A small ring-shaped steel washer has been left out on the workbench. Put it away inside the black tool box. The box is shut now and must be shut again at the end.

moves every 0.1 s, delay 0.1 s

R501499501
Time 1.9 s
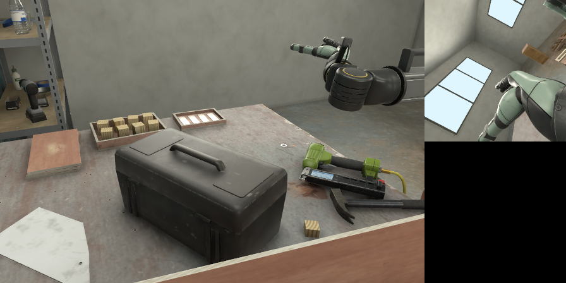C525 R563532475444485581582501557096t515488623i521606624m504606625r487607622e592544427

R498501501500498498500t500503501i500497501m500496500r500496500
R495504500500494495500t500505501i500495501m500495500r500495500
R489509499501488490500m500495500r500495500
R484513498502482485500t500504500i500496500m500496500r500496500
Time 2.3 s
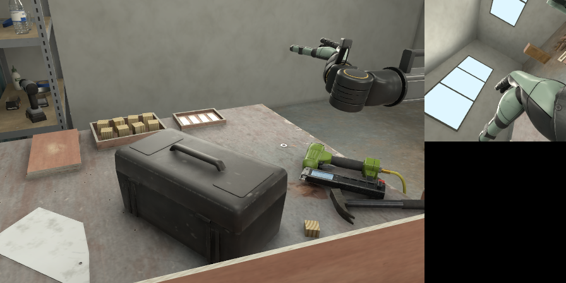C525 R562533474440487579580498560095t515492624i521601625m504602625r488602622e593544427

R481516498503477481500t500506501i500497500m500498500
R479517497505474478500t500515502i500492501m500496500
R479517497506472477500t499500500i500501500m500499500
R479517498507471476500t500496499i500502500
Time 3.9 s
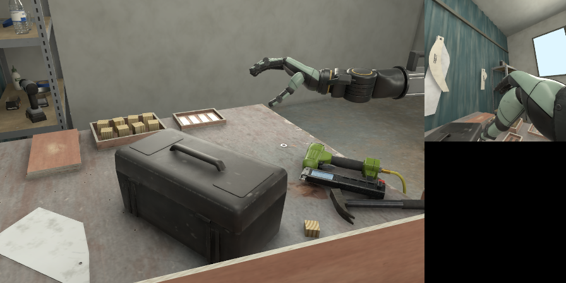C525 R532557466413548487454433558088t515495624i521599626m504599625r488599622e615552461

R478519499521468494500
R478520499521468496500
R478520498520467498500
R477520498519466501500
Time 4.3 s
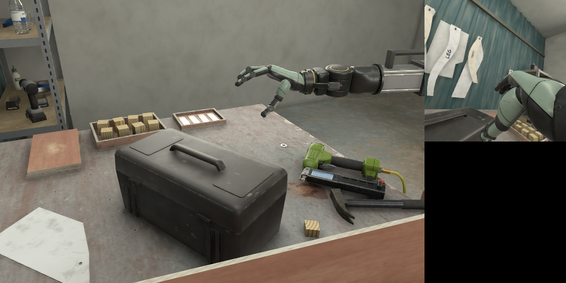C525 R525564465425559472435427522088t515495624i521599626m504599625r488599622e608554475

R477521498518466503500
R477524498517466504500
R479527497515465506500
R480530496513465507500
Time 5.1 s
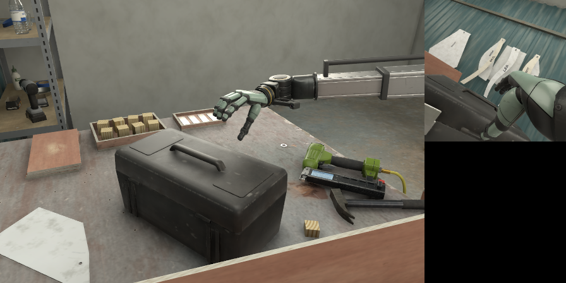C525 R513583459448566446454425452088t515495624i521599626m504599625r488599622e576566498

R493525495
hold
hold
hold
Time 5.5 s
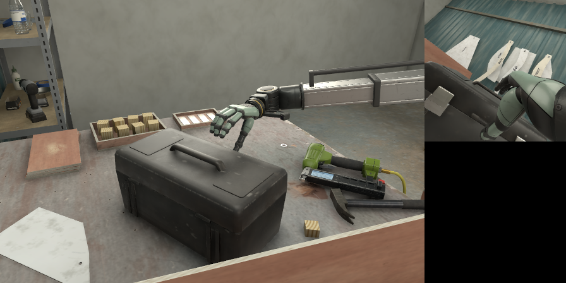C525 R510591457454567442459426447088t515495624i521599626m504599625r488599622e567574500

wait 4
R501498501
hold
hold
R501498501
hold
hold
R500499500
R501503495498500502500
R501508488496500503500
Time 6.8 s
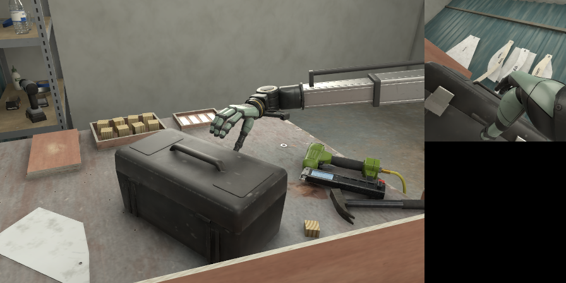C525 R511591457454567442458426447088t515495624i521599626m504599625r488599622e567574500

R501512481494500505500
R501514477493501505500
R499511479
R496507482497500503500
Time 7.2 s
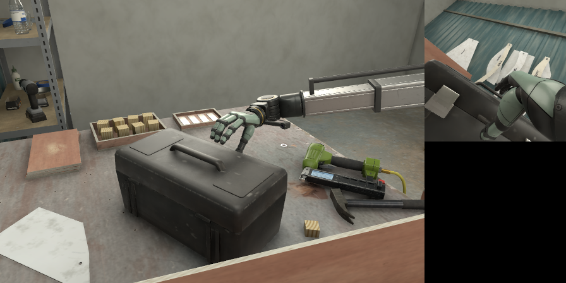C525 R510594452451562438462421452088t515495624i521599626m504599625r488599622e568580496

R494503487
R494499491499500501500
R496495495
R499490498
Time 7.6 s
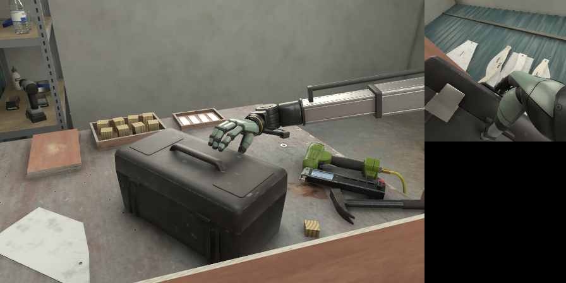C525 R509596447450559437464419454088t515495624i521599626m504599625r488599622e566584492

R500485499
R500481500
R500477499
R500473499t500504501
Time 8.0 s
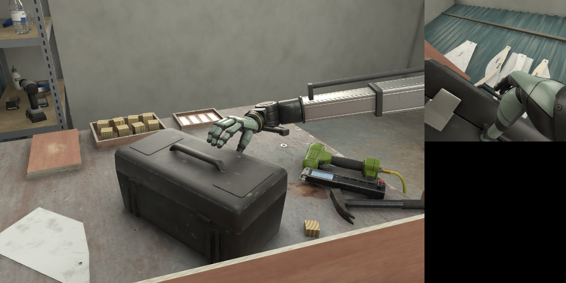C525 R508593446449559437463419454092t515492623i521599626m504599625r488599622e566581491

R499469498
R497465496t500506502
R494460493501501498500
R491455489503503497500t501507502
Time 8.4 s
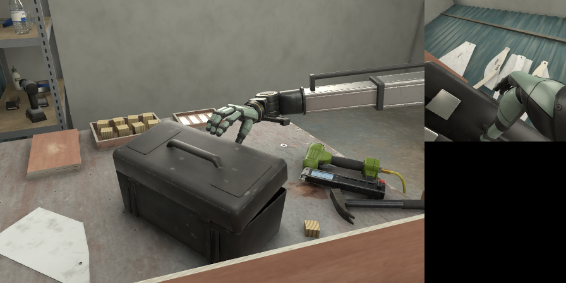C525 R508584445450559437463419454092t515491624i521599626m504599625r488599622e565573490

R487453485505505496500t501508502
R483453481506506496500t501508501
R480455477506508495500t501508501
R477458474506508495500
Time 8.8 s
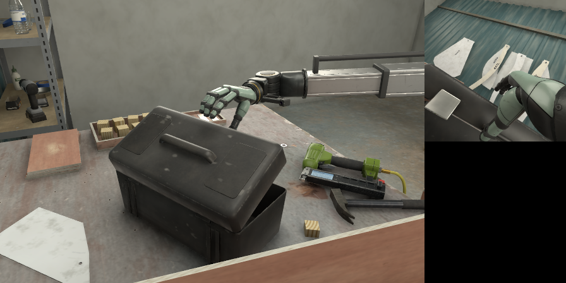C525 R505572442450563441459422452090t515493624i521599626m504599625r488599622e563558485

R475464472505509495500
R473472469505508495500
R472482468504508496500
R472490468503507497500t501502501
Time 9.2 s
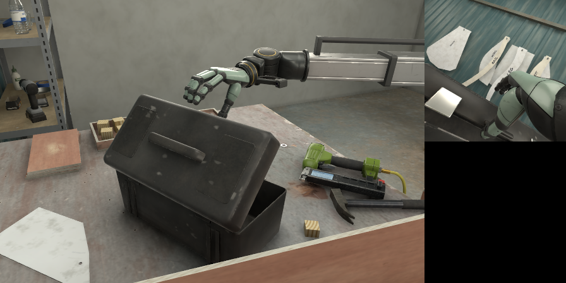C525 R496559432449571451449429451086t515498625i521599626m504599625r488599622e559543474

R473496470502506498500t501501500
R476501473502506498500t501500500
R484502482t500499500
hold
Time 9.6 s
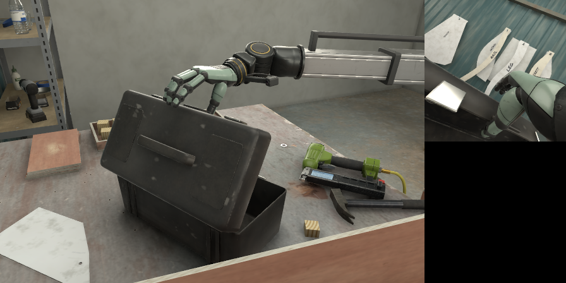C525 R487557422449574457443433453085t516499625i521599626m504599625r488599622e552539462

R498499498t500498500
hold
Rt500499499
Rt500499499
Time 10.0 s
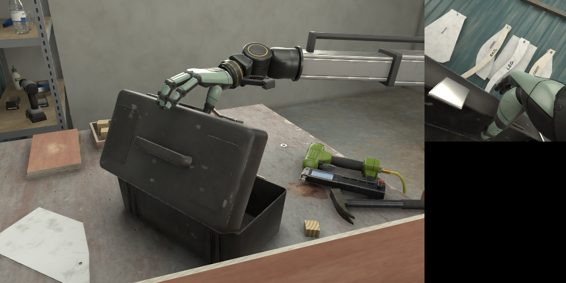C525 R485558420448575458442433453088t515496625i521599626m504599625r488599622e550539459

R499501495500501500500t500498500i500497500m500496500r500497500
R496504486501504499500i500494500m500495500r500493500
R493507475501506499500i500491500m500495500r500495500
R490506465500507500500i500497500m500495500r500495500
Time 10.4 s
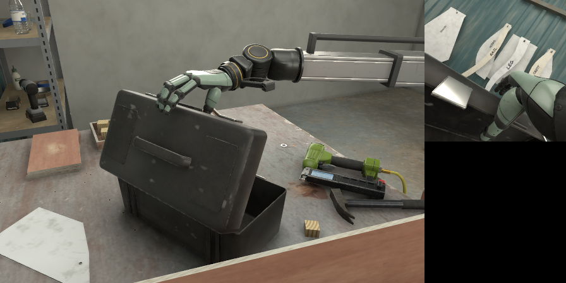C525 R484559417448575460440434454086t515494625i521594626m504595625r488594622e550540457

R487505462499507502500t500499500i500496500m500495500r500496500
R482503462498507503500t500505501i500499500m500499500
R479504466498506503500t500519502i500491500m500497500r500498500
R479505470498504503500t501534501i500484500m500493500
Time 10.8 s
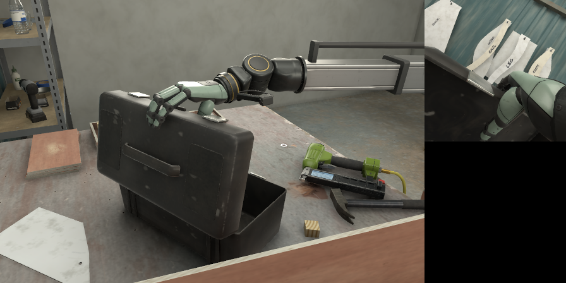C525 R479561405444574463438433460078t515496625i521589626m504590625r488590622e548542444

R482505477498503503500t500495499i500501500m500498500r499500500
R487503483t500487498m500501500r499500500
R491498490499501502500t499485497r501500500
R496491496t500500498r501500500
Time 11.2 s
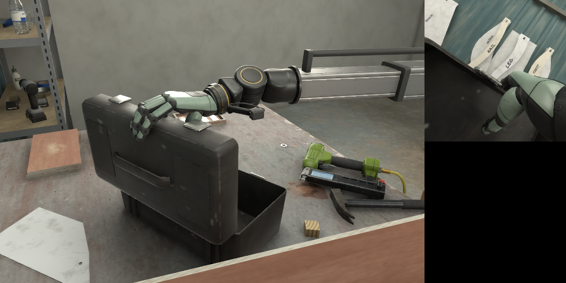C525 R473563397441572464439430463071t515501626i521587626m504588625r487591622e544545435

R500484500t500505501i500496500m500498500r500499500
R502478503t501522500i500486499m500493499r500497500
R508473509t502533497i500478497m500486498r500495500
R516470520t501526496i500487499m500493499r500496500
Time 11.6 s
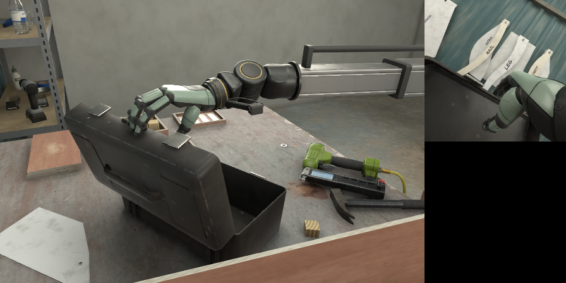C525 R473559396440571464439430463061t515508626i521583626m504586625r488590622e543543434

R524471533500500499500t499484500i500514501m500507501r500501500
R529477546501500497500t498474501i500520501
R527487556504500493500t499477501i500515500
R521495563507501487500
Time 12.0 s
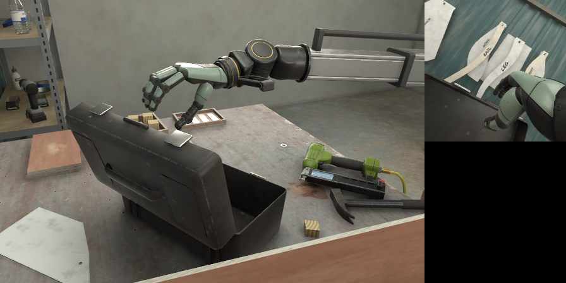C525 R480550407441573464438431462062t515510625i521587625m504587625r488589622e549535442

R513502563509501484500
R508504556509501484500
R505504542507501488500
R503502525505501493500
